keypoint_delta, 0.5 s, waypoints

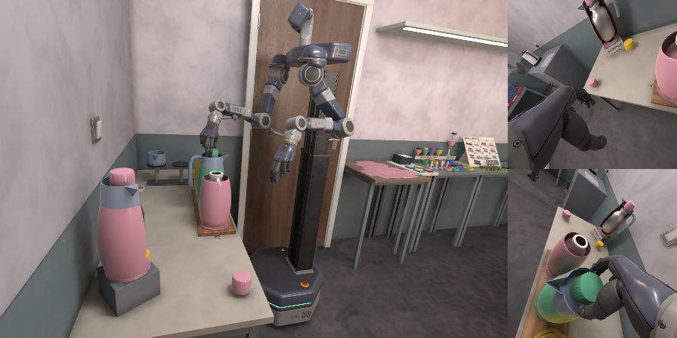R -183 320 1302, -1 100 1, -15 0 -99, 68, tips 15 5 124, 24 88 126, 7 88 125, -10 40 66, -22 39 59. L 126 347 1060, 1 100 0, 45 -1 89, 67, tips 15 -6 124, 24 -87 125, 7 -87 125, -10 -41 65, -22 -39 59. Base. Camera 635, 2 29 96, 100 -8 0

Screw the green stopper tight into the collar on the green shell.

R500500501454500466550499528t500512500i500489500m500491500r500500500l500500500 L500500500501500500501500500t500500500i500499500m500501500r500500500l500500500 B500500500
